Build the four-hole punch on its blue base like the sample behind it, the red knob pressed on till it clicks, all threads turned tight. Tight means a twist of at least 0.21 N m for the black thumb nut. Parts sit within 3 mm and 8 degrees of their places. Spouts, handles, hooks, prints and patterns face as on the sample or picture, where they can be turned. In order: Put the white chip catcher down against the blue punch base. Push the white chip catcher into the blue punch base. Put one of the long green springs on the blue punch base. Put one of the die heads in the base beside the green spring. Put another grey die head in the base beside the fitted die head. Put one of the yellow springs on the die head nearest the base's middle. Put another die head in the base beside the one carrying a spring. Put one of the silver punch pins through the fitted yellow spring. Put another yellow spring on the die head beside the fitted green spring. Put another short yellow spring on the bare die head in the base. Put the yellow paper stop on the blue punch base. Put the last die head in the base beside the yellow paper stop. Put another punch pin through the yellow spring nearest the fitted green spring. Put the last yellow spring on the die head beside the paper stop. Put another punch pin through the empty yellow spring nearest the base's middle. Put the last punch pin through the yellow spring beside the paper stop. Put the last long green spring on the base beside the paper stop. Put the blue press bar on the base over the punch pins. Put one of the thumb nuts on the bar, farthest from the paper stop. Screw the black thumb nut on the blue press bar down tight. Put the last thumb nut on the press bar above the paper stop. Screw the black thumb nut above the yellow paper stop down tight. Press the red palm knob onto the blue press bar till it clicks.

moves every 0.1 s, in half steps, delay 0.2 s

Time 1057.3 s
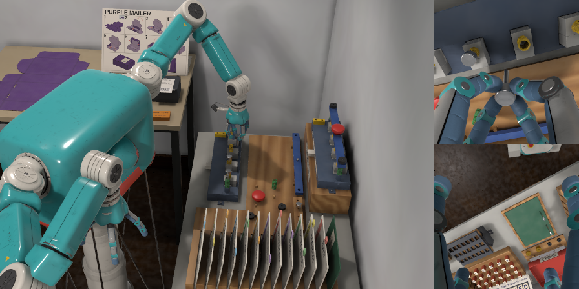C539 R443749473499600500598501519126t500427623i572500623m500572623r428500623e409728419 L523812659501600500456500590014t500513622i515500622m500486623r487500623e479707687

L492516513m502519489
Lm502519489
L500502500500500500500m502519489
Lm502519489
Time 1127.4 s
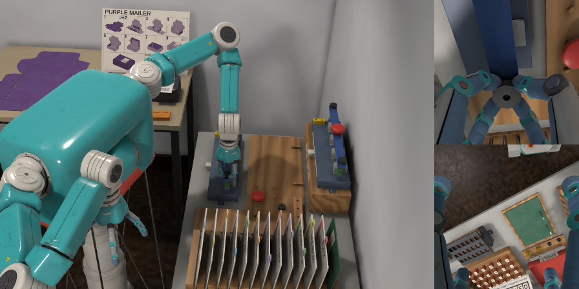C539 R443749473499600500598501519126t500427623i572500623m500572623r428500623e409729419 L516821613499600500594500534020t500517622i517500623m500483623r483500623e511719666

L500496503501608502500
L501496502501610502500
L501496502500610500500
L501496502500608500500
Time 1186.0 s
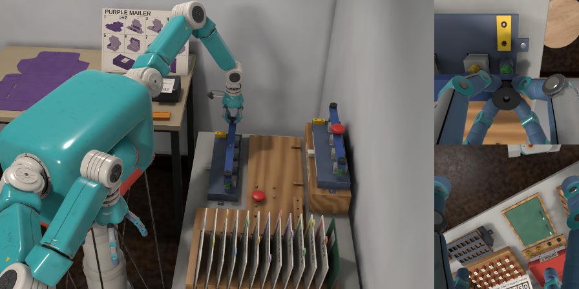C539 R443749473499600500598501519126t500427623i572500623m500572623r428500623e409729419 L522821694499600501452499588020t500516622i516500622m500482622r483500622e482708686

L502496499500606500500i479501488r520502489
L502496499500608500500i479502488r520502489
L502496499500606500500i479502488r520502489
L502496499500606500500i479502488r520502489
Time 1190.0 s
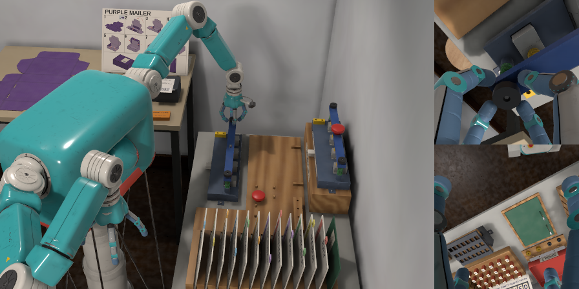C539 R443749473499600500598501519126t500427623i572500623m500572623r428500623e409729419 L523821694499600501531501405035t500524623i524500623m500476623r476500623e483707686

L498498501502394499500
L498496501499404498500t500495500i495500500r504500500
L500496500499442498500t500495500i495500500m500504500r504500500
L500498500500492500500t500495500i495500500m500504500r504500500
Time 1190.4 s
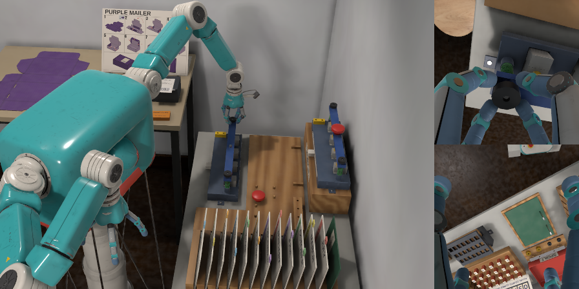C539 R443749473499600500598501519126t500427623i572500623m500572623r428500623e409729419 L523821694499600501590501457028t500520623i520500623m500479623r479500623e483707686

L500498500500546500500t500499500i497500500m500499500r499500500
L498498501500586500500t500491495i486500493m500513494r514500493
L498500501500602500500t500483489i474500483m500526484r526500484
L498498501501604502500t500477485i468500476m500532478r533500477
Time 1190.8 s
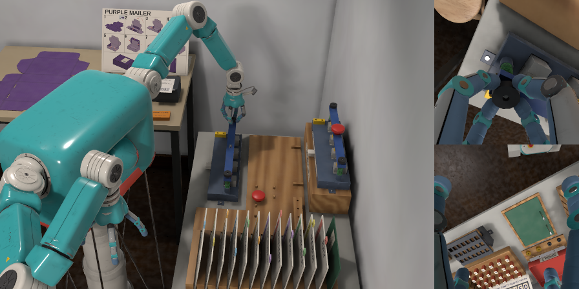C539 R443749473499600500598501519126t500427623i572500623m500572623r428500623e409729419 L523821694499600501586501450024t500517624i518500624m500480623r480500623e483707686

L498496501501604502500
L498496501500604500500i470500478r531500478
L498496501498604501500m500530480r531500479
L500496503498604501500t500479486
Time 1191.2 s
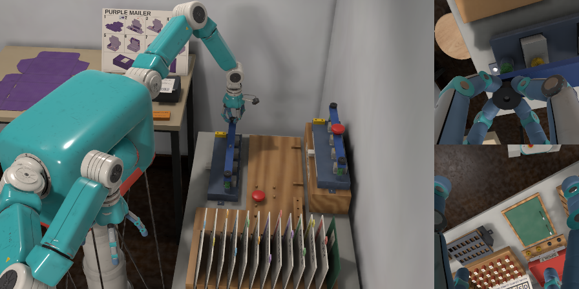C539 R443749473499600500598501519126t500427623i572500623m500572623r428500623e409729419 L523821694499600501525501403020t500515622i516500622m500483622r483500622e483707686

L500496503500604500500
L500496503500604500500
L500496503500606500500
L501496502500606500500
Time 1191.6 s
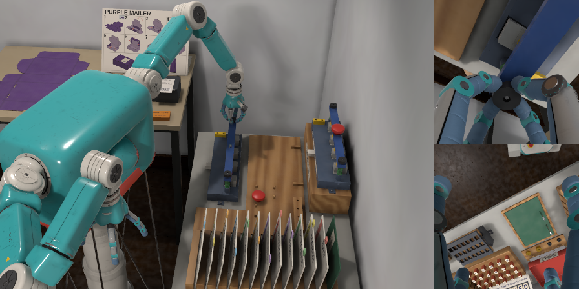C539 R443749473499600500598501519126t500427623i572500623m500572623r428500623e409729419 L523821694499600501449500414019t500516622i516500622m500483622r483500622e483708686

L501496502500604500500
L502496503500606500500
L502496503500606500500
L502496503500606500500
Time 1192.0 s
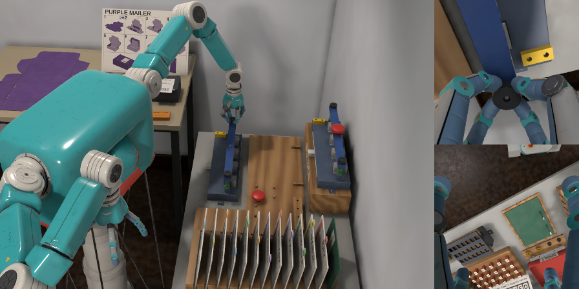C539 R443749473499600500598501519126t500427623i572500623m500572623r428500623e409729419 L522821694499600500403499476020t500516622i516500622m500483622r483500622e483708686

L504496502500606500500
L504496502500608500500
L503496500500610500500
L503496500500610500500
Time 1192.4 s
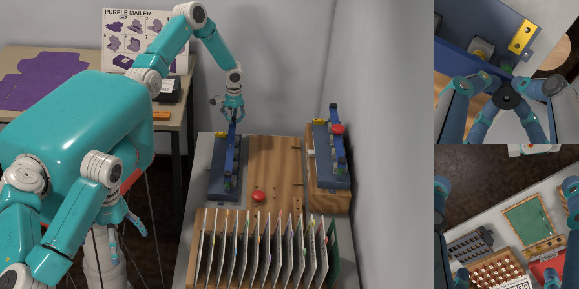C539 R443749473499600500598501519126t500427623i572500623m500572623r428500623e409729419 L522821694499600500414499551020t500516622i516500622m500483622r483500622e483708686

L503496500500612500500
L503496500500602500500
L506496495499562498500t500481488i472500480m499533478r532500478
L504498495500524500500t500482489i470500479m499534476r532500477
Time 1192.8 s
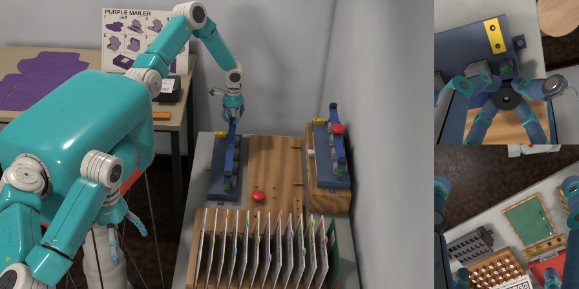C539 R443749473499600500598501519126t500427623i572500623m500572623r428500623e409729419 L522821695499600501474499597020t500513621i515500622m500480623r482500622e483708686

hold
hold
L503498498499548498500m499532477r531499478
L505498496499592498500
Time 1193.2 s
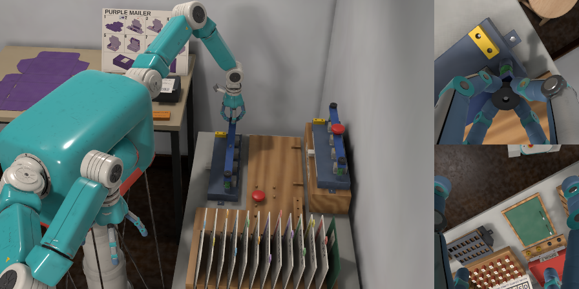C539 R443749473499600500598501519126t500427623i572500623m500572623r428500623e409729419 L522821694499600501491499600019t500514622i515500622m500482622r483500622e483708686

L503498498500608500500
L503498498500604500500t500479487i469499478m499531479r531499479
L503498490498566501500t500482488i473499480m499533477r532499478
L497498490498528501500t500484490i471499479m499535477r531499478
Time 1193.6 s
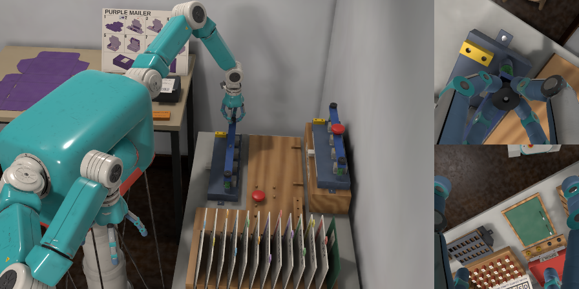C539 R443749473499600500598501519126t500427623i572500623m500572623r428500623e409729419 L523821695500600502550499587020t500513621i514500622m500479623r482500622e483707686

Lt500482489i470499479m499534476r532499478
Li470498478m499533476r531498478
L499498496500508500500i470498478m499533476r531498478
L499498496500538500500i470498478m499533476r531498478
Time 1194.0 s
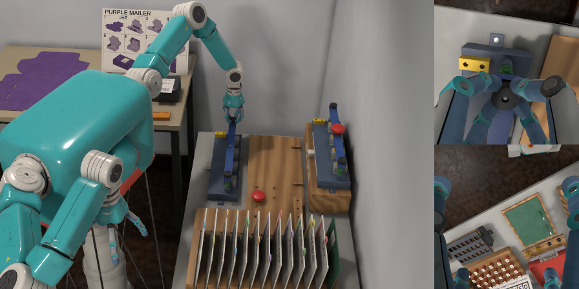C539 R443749473499600500598501519126t500427623i572500623m500572623r428500623e409729419 L523821695500600501566500575019t500514622i516500622m500481622r483500622e483707686

L499498496498570501500i470498478m499533476r531498478
L499498496498584501500i470498479m499533477r531498478
L499498496500582500500t500480487i469498478m499532478r531498478
L495498494498554501500i471498479m498533477r531498478
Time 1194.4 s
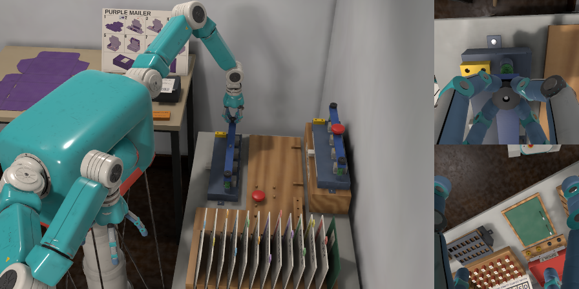C539 R443749473499600500598501519126t500427623i572500623m500572623r428500623e409729419 L523821694500600501587500550021t500515622i516500622m500481622r482500622e483708686

Lt500483489i473497481m498535476r532497478
L491498494t500485490i472497480m498535476r531497479
Li471497480m498535476r531497479
Lt500489494i477498486m498529484r524498486
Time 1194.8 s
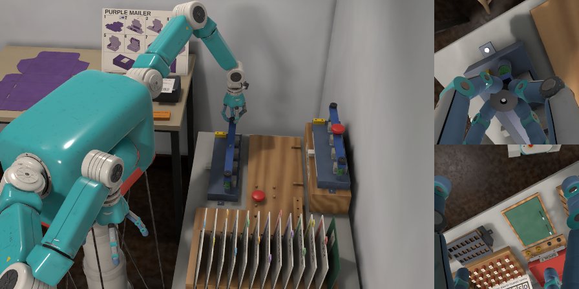C539 R444749473499600500598501519126t500427623i572500623m500572623r428500623e409729419 L524821694500600501597500522020t500512621i515500622m500478623r483500622e483708686

Lt500496498i492499496m499511496r509499496
Lt500501500i501500500m500499500r499500500
Lt500502500i501500500m500498500r498500500
Lt500502500i502500500m500497500r497500500
Lt500502499i502500499m500496500r497500499
Lt500507500i506500500r495500500
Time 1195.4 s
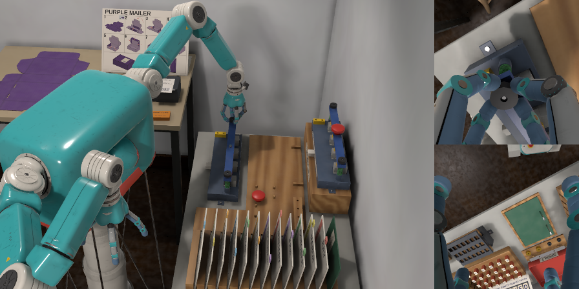C539 R443749473499600500598501519126t500427623i572500623m500572623r428500623e409729419 L523821694500600501598500521025t500516622i518500623m500477623r480500623e483707686

Lt500509501i508500500m500499500r496500501
Lt500508501i505500501m500501500
Lt500503501
hold
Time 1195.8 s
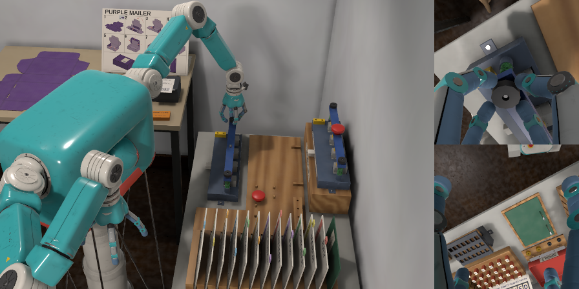C539 R443749473499600500598501519126t500427623i572500623m500572623r428500623e409729419 L523821694499600501598500521036t500524622i524500623m500474623r476500623e483707686

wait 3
L500496500
L500486500
L499472498t500504500i504500500m500496500r495500500
L502460489t500510500i510500500m500490500r489500500
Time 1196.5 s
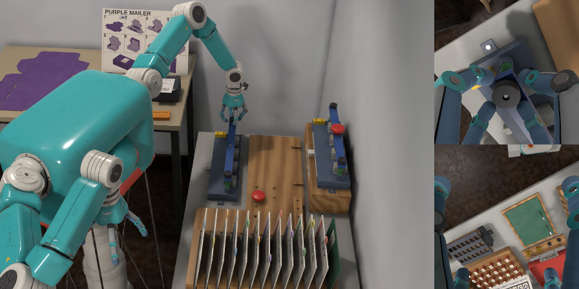C539 R443749473499600500598501519126t500427623i572500623m500572623r428500623e409729419 L523821694499600501598501521037t500525623i525500623m500475623r475500623e482707686

L505456474500496500500
L512474446500490500500
L517496420500486500500
L519508406500484500500r499500500
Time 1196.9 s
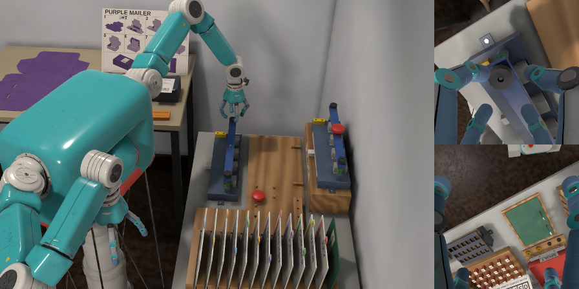C539 R443749473499600500598501519126t500427623i572500623m500572623r428500623e409729419 L524813689500600501597500523054t500534623i533500623m500467623r466500623e480702685

L520510403500484500500
L521512402500484500500
L521510404500484500500
L521510404499484498500
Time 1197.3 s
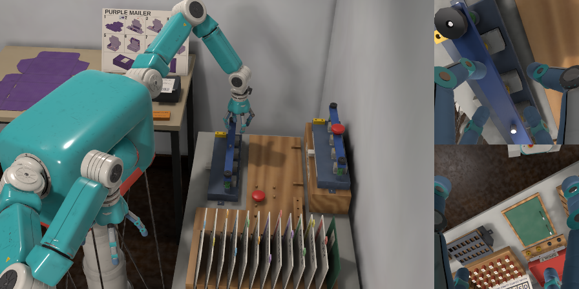C539 R443749473499600500598501519126t500427623i572500623m500572623r428500623e409729419 L528815669499600501594500534057t500535623i535500623m500465623r465500623e485708685

L521510404499484498500
L521510404498482501500
L520510403498482501500
L521510404500484500500
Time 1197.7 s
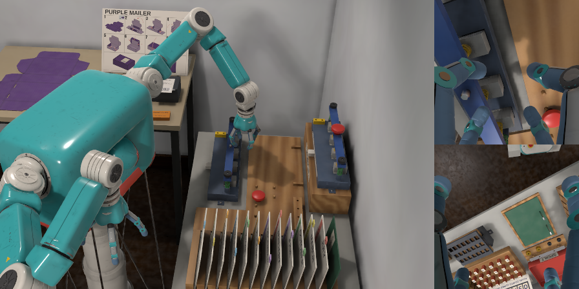C539 R443749473499600500598501519126t500427623i572500623m500572623r428500623e409729419 L533818647500600501589500545057t500535623i535500623m500465623r465500623e492720684

L521510404500484500500e550562467
L521510404499484498500e550558457
L521510407499486498500
L518512417500486500500
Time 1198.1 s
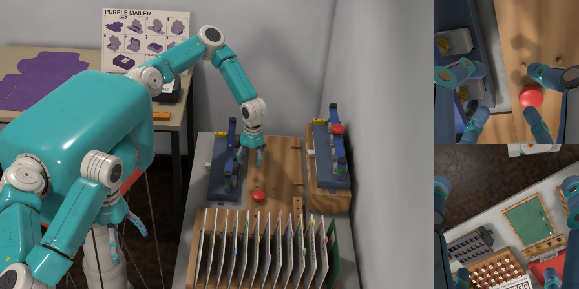C539 R443749473499600500598501519126t500427623i572500623m500572623r428500623e409729419 L538821625499600500583501556057t500535623i535500623m500465623r465500623e503734676

L514516432500488500500
L507520460
L502518486
L500510500
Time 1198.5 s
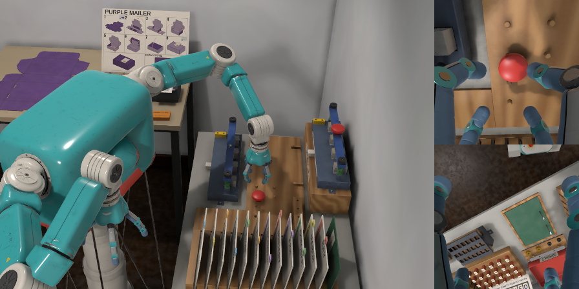C539 R443749473499600500598501519126t500427623i572500623m500572623r428500623e409729419 L542824609499600500578501563057t500535623i535500623m500465623r465500623e510744667

hold
hold
hold
Le503490498
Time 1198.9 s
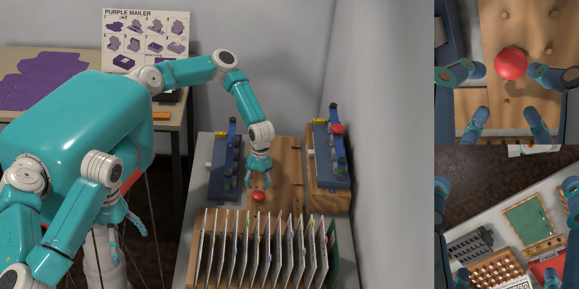C539 R443749473499600500598501519126t500427623i572500623m500572623r428500623e409729419 L542827608499600500578500563057t500535623i535500623m500465623r465500623e510745667

Le510476493
L499496498e514464489
Le516462485
Le513466488
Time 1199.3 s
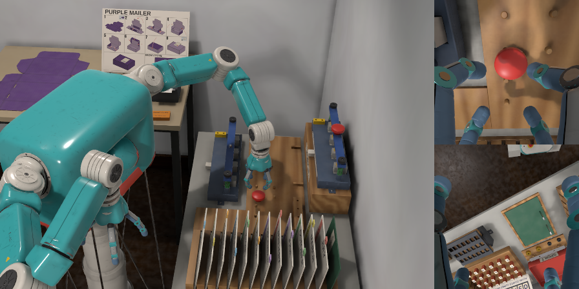C539 R443749473499600500598501519126t500427623i572500623m500572623r428500623e409729419 L542827608499600500578500563057t500535623i535500623m500465623r465500623e512740665

Le514466485
Le512466486
Le512470483
Re502500499 Le512470483
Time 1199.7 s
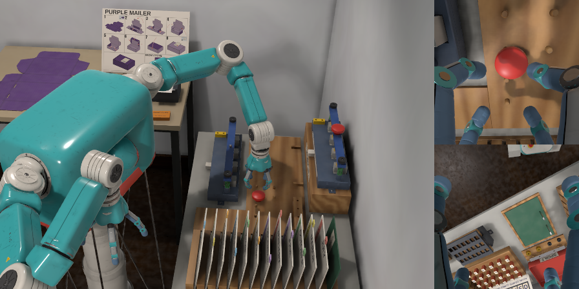C539 R443749473499600500598501519126t500427623i572500623m500572623r428500623e409729419 L542826608500600500578500563057t500535623i535500623m500465623r465500623e515733662

Le512470479
Le512470479
Le510474480
hold
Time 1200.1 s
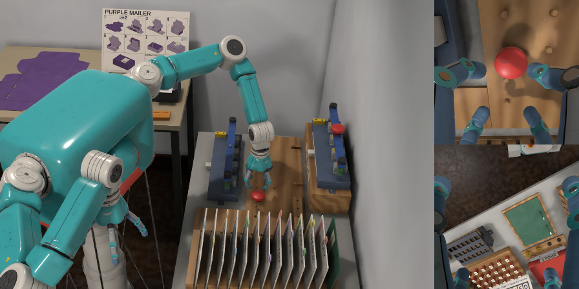C539 R443749473499600500598501519126t500427623i572500623m500572623r428500623e409728419 L542826608499600500578500563057t500535623i535500623m500465623r465500623e518726658

hold
hold
hold
hold
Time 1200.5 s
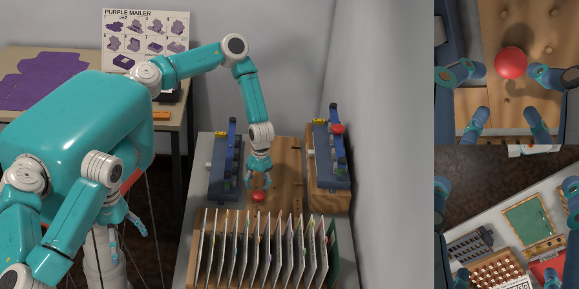C539 R443749473499600500598501519126t500427623i572500623m500572623r428500623e409729419 L542826608499600500578500563057t500535623i535500623m500465623r465500623e518724657

L501508502500498500500
L502522503500496500500
L505538504499496498500
L508550504499496498500
L505552504500496500500
